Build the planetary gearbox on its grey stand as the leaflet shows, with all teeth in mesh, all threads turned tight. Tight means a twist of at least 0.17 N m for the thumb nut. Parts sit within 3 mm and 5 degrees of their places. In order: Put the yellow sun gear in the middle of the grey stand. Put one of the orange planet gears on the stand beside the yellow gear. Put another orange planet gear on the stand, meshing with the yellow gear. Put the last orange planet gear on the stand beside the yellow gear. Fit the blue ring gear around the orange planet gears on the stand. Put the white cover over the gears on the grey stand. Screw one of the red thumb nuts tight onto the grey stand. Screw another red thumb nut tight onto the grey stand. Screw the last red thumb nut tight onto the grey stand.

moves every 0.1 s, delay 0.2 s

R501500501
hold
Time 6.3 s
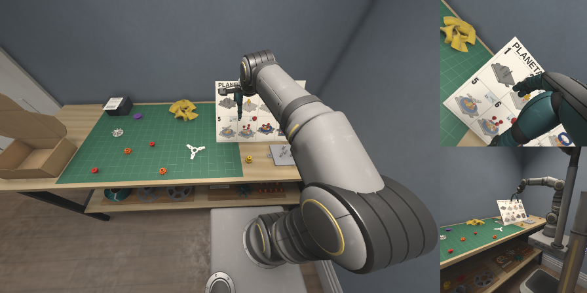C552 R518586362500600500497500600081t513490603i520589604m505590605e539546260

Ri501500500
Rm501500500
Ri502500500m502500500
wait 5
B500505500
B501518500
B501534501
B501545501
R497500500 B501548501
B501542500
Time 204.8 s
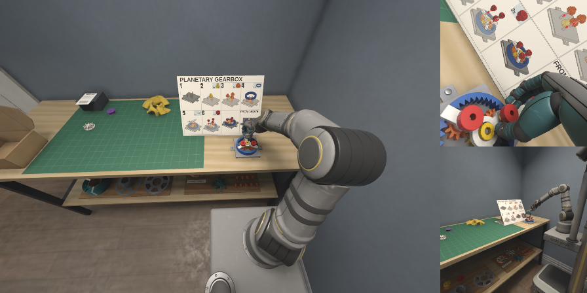C552 R535638372501600499453502588029t512518605i520560606m506560605e550550285

R502499501500431501500
R502500500500431501500
R502501499500431500500
R502501499500432500500
R501501499500432499500
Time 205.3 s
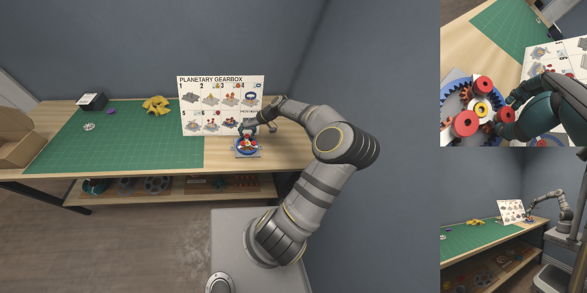C552 R534637373500600500400500504029t512518605i520560606m506560605e567566301

R500501500499432499500
R500501500499432499500
R500501500499432499500t500502500i500498500m500499500
R499500499500445499500t500506500i500493500m500495500
R499499499500466499500t500506500
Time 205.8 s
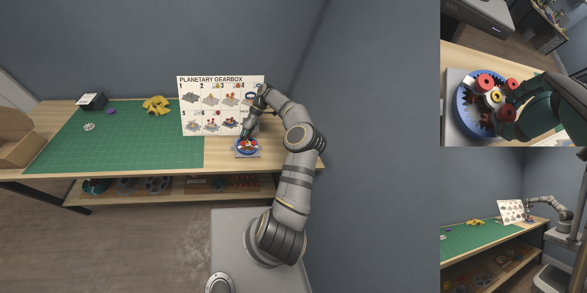C552 R535638373499600500446500416028t512519605i520559606m506560605e557584319

R500499499500485499500t500506500i500493500m500495500
R500499500t500501499i500498499m500495500
Rm500495500
Rt500506498i500495498m500499499
Rt500511498i499492499m500498499
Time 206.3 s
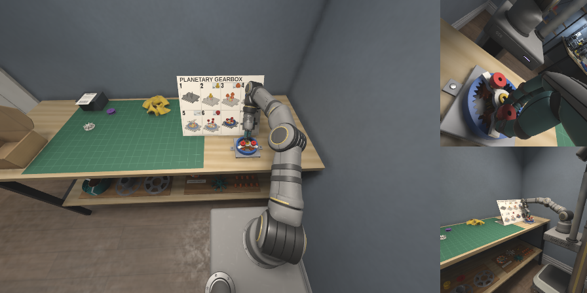C552 R535638373500600500474500403021t513521605i520555606m506554606e552587322

Rt500512498i499492499m499497498
R500500500500514500500
R500500500500537500500i499492498
R500500500500556500500
R500499500500566500500
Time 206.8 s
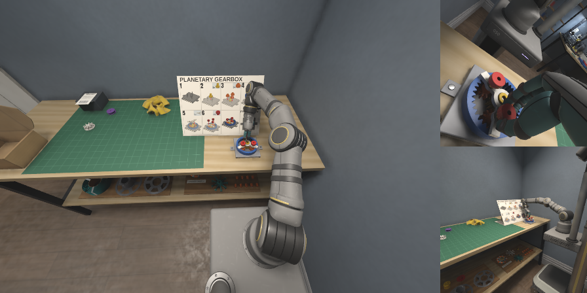C552 R535638373500600500459500409018t512523605i521554606m505553605e554585321

R500499500500568501500t502512497
R500500500500569501500t503512497m500496499
R500500500500568501500
R500500500500568501500t503513496i498492497
R500500499500568500500t503514496m500496498
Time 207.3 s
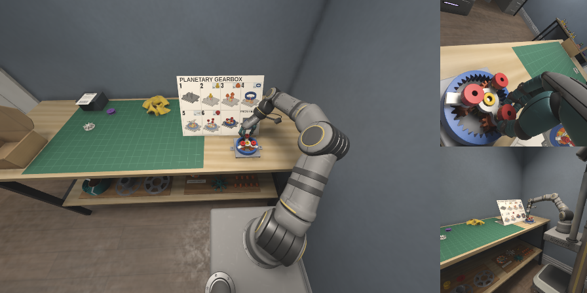C552 R534638373500600500401500488018t511522605i521553606m505553605e566569304

R500500499500569500500t504514496
R500500499500568500500
R500500499500568500500
R500500499500560499500
R500500499501549499500
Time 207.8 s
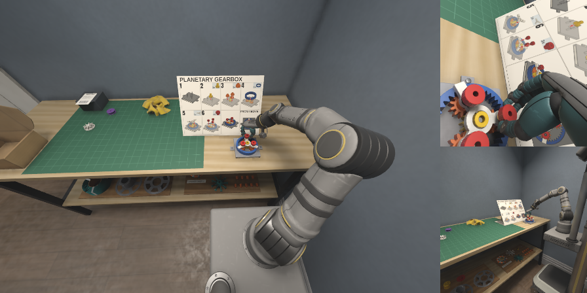C552 R535638373500600499440501580018t511523604i520553606m505554605e555552286

R499500499501538500500
R499500499500533500500
R498500500500532500500
R498500500500532499500
R498500500500533499500t505512497i498490497m500494498
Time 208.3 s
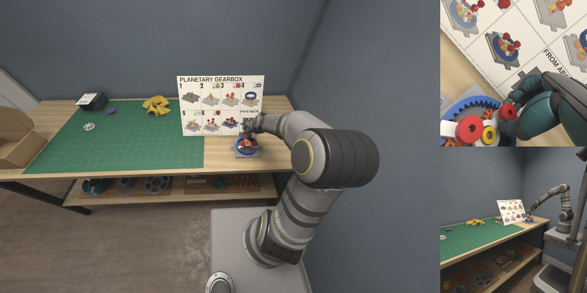C552 R535638373499600500500500600018t511524604i520554606m505554605e541548281

R499500500500533499500
R499499500500539498500
R499499500499550498500
R499499501499560498500e471513526
R499499501500566498500
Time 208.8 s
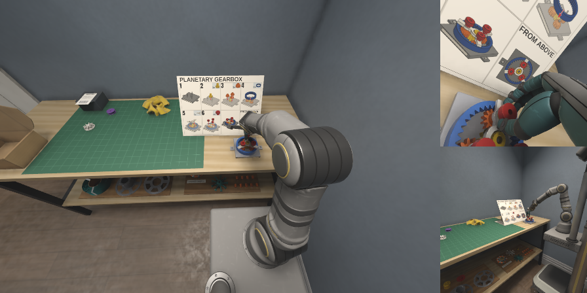C552 R535638373498600500555501583018t513524604i520555606m505555605e533549283

R499499501500568498500
R499500501499568498500
R498500501499558499500
R498500500499537499500
R498499500499517499500t501507498i499494498m500498499
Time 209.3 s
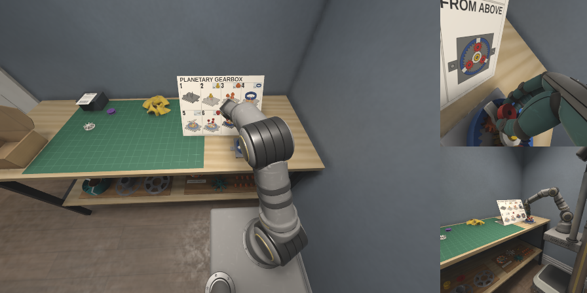C552 R535638373499600501600501498018t513523605i520554606m505553605e521560299

R499499501499506499500t500501500i500499500m500499500
R499499501499492499500t500499500i500501500m500501500
R499499501500469500500t500498500i500501500m500501500
R499499500500447500500t501498500i500502500m500502500
R500499500500435500500t500497500i500502500m500502500
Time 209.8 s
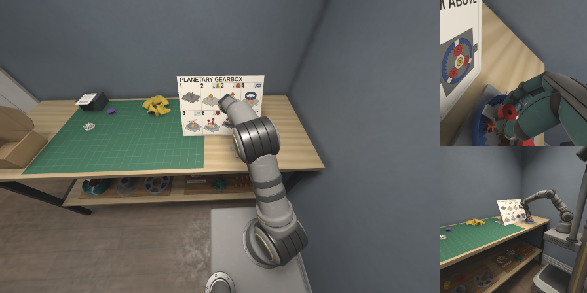C552 R535638373500600500600500495021t513521605i520556606m505555605e521561300

R500500500500432500500t500497500i499506500m500505500
R500500500500432500500i499504499
R499500500501437500500i500502499m500503500
R499499500501447500500
R500499500500458500500
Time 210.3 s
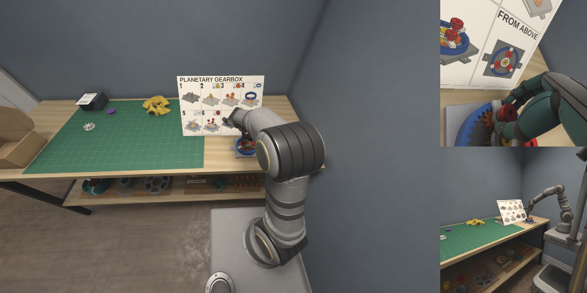C552 R535638373500600499558501581030t513518605i520561605m505561605e531550284

R501499500500464500500
R501500501500466500500
R502500501501467500500
R502500501500468500500
R501499501500468500500
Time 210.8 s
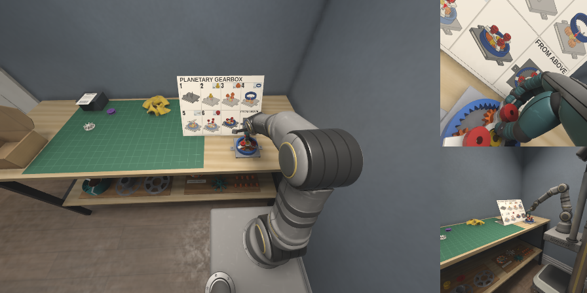C552 R535638373500600499503501600030t513518605i520560605m505561605e539548281

R501499501500465500500
R500499501500454501500
R500499501500442501500
R500498502501434502500
R501498501501431502500
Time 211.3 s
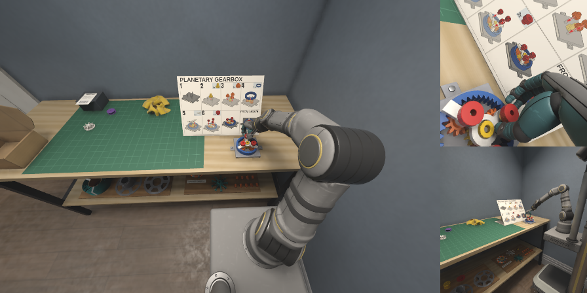C552 R535638373501600499445502583030t513518605i520560605m505561605e551551286

R502500500501431501500e535537541
R502501500500431500500
R502501500500432500500
R501501500499432499500
R501500500500432499500
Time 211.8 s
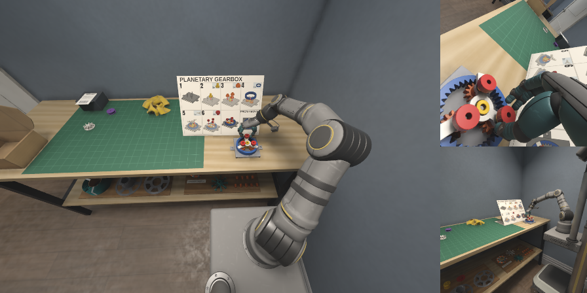C552 R534638373500600501400500493030t513518605i520560605m505561605e564566303

R500500500500432499500
R500500500499432499500
R500500499499437499500t500504500i500497500m500497500
R499499499499456499500t500506500i500495500m500495500
R500498499500477499500i500495500
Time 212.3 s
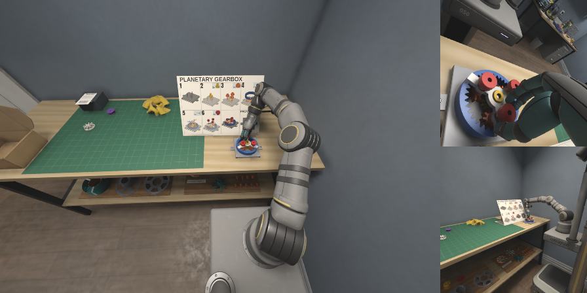C552 R535638373500600500455500411029t513519605i520560605m505560605e554584320

R500499500500492499500i500495500m501495500
R500499500500497500500t499500500i500495500m501495500
Ri500497500m500495500
Rt500505498i499499499m500499499
Rt500510497i499497498m499498498
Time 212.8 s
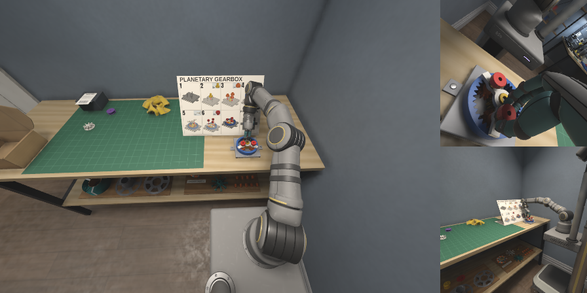C552 R535638373500600500474500403021t513521605i521554606m506554606e550586322

R500500500500506500500t501514496i499495498m500496497
R500499500500526500500t501512497
R500499499500547500500
R500499499500562500500
R500499499500567500500
R500499499500569501500
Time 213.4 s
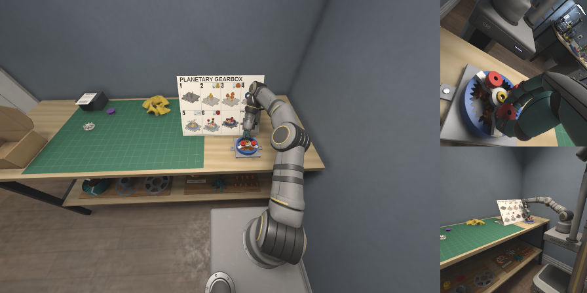C552 R535638373500600500442500418019t513523604i520554605m506554605e558581317

R500499499500569501500
R500499499500569501500
R500499499500569501500
R499499499500569500500
R500499499500568500500
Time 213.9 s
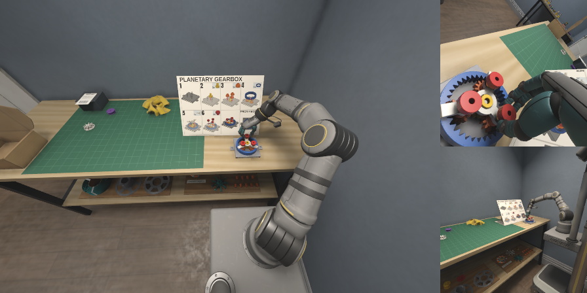C552 R535638373500600500400500508019t512522604i520554605m506554605e563562298

R500499499500568500500t504512497m499496499
R500500499500566500500
R500500499501555500500
R499499499501543500500
R499499500501535500500
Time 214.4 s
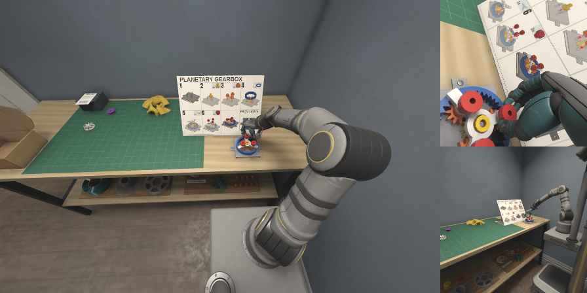C552 R535638373500600499456501590018t512523604i520554605m505555605e548550284

R499499500500532500500
R498499500500532500500
R498499500500532499500
R499499500500533499500t505510498i499494499m500494498
R499499500500533499500
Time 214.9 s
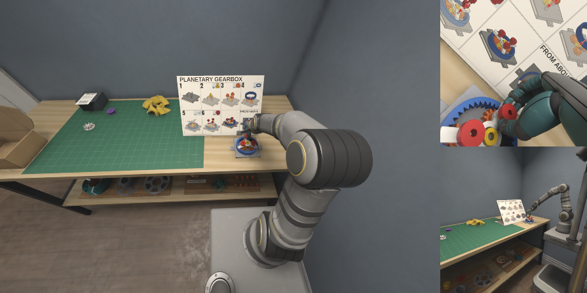C552 R535638373499600499509501600018t512524604i520555605m505555605e538548281

R499499501500542499500
R499500501500553499500
R499499501500563498500i498492498e469515527
R499499501500567498500
R499499501500568498500
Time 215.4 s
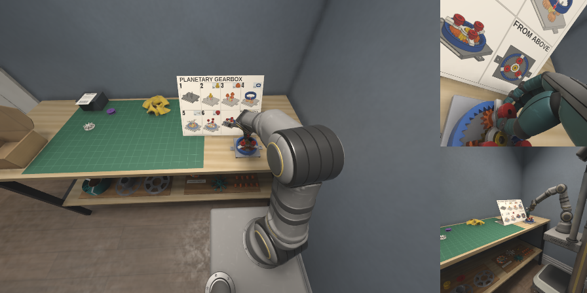C552 R535638373498600499567502574018t514524604i521555606m505554605e529551287

R499500501500568499500
R499500500500552499500
R499500500499531499500t502510497i499494498m500496498
R499499500499513499500t501504499i500497499m500498499
Rt500499500i500499500m500501500
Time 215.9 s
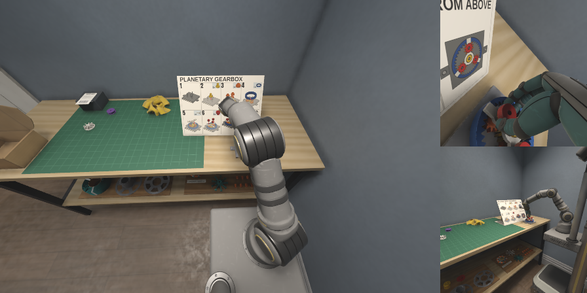C552 R535638373500600501599500490018t514523605i520555606m505554605e519562301

R500499501500485500500i500501500
R500500501500462500500t500498500i499501500m500501500
R500499500500442500500t500497500i500502500m500502500
R500499500500434500500t500496500i500504500m500504500
R500500499500432500500t500496500m500504500
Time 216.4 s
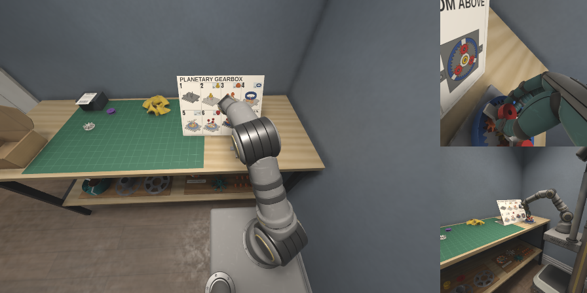C552 R535638373500600500600500509022t514522605i520557606m505556605e522557295

R500500500500432500500t500498500m500502500
R500500499500440500500t499499500
R500499500500451500500t499500500m501500500
R500499500500460501500
R500499501500465501500
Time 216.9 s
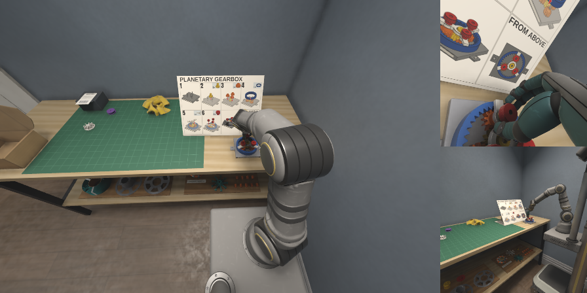C552 R535638373500600499547500588030t514518605i520560606m505560605e533549282

R501499501501467500500
R502500501501467500500
R502500501500467500500
R501500501500468500500
R500499501500462500500
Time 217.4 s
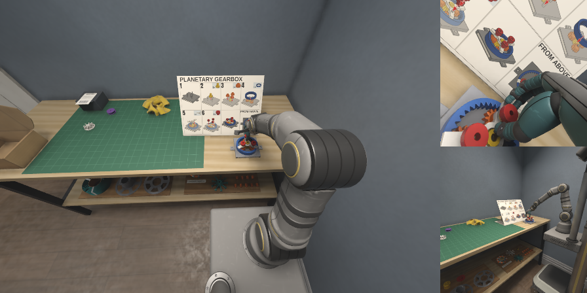C552 R535638372500600499495501600030t513518605i520561606m506560605e541548281

R500499501500450501500e536510517
R500498502501439501500
R501498502501433502500
R501499501501431501500
R502500500500431501500
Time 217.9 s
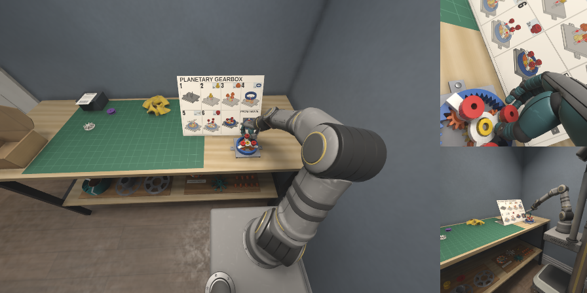C552 R534638373501600500431501573030t513518605i520561606m506560605e555554290

R502501500500432500500
R501501500500432500500
R501501499500432499500
R501501499499432499500
R501500499499432499500
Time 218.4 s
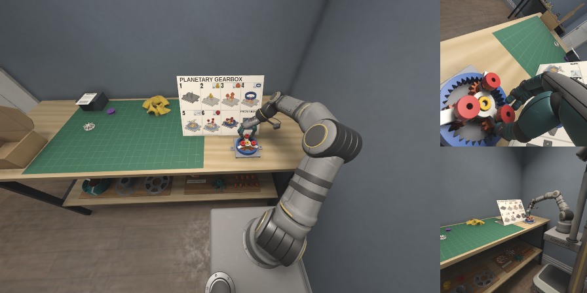C552 R534638373500600501403500476030t513518605i520561606m506560605e563571309

R500500500499432499500
R500499500500442499500t500506500i500493500m500495500
R499499500500463499500
R500499500500482499500i500493500m500495500
Rt499500500i500495500m500495500
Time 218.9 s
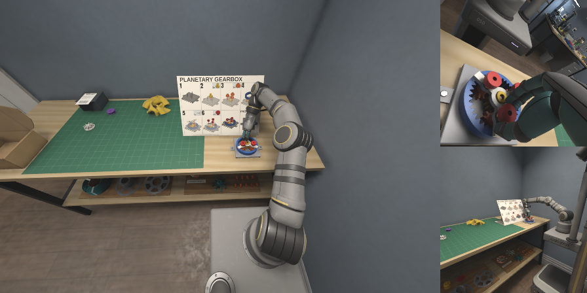C552 R535638373500600500465500406024t513521605i520557606m506558605e551585321

Rt500502499i500497499m500499499
R500500500500500500500t500507498i499495498m500498499
Rt500511497i499494498m500497498
Rt501512497i499493498m500495498
R500499500500511500500
R500499500500532500500
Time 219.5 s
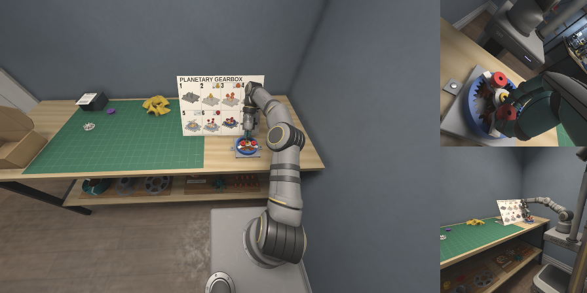C552 R535638373500600500474500403019t513523604i520554606m506554605e550586322

R500499500500552500500
R500499499500564501500
R500499499500567501500
R500499499500568501500
R500499500500568501500
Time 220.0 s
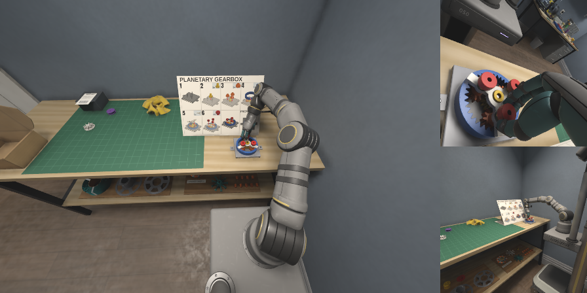C552 R535638373500600500423501436019t513522604i521554606m506554605e561576313

R500499499500568501500
R500499499500568500500
R500499499500568500500
R500499499500568500500
R500500499500567500500
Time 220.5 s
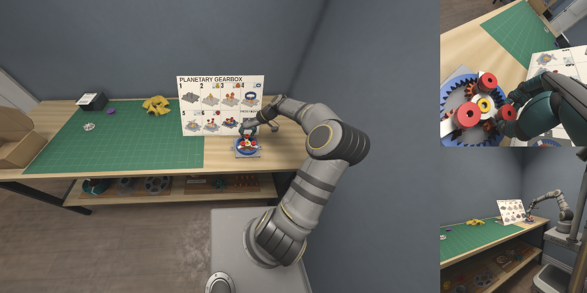C552 R535638373500600500406500534019t512522604i521553605m506554605e560558294

R500500499500562500500t504512497m499496499
R500500499500550500500
R500499500501540500500
R499500500500533500500
R498500500500532499500
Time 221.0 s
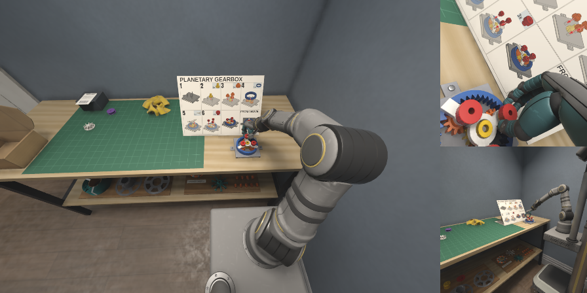C552 R535638373500600499471501596018t512524604i521554606m505555605e545549282

R498500500500531499500
R499499500500531499500
R499499500500531499500t504510498i498492498
R499499500500534499500
R499500500500544498500
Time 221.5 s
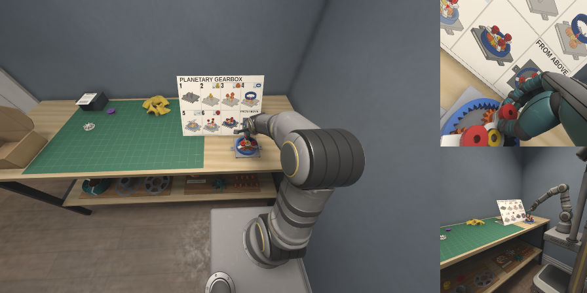C552 R535638373499600499519501598018t512524604i521554606m505555605e536548281

R500500501500556498500
R500499501500564498500
R500499501500567498500
R499499500499568498500
R499500500499564499500
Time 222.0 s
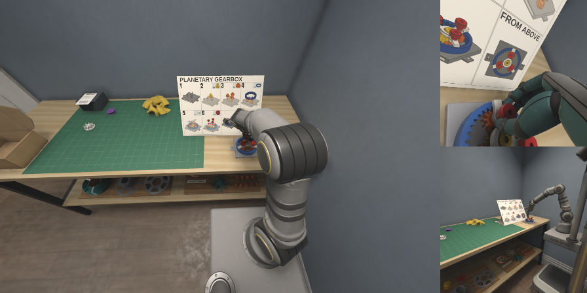C552 R535638373499600500582501557018t514523605i520554606m505555605e525553290

R499500500499545499500
R499500500500524499500t502508498i499494498m500497499
R499499500500509500500t501503499i500498499m500499499
R499499500500500500500t500499500i500501500m500501500
R500499500500479500500t500498500m500501500
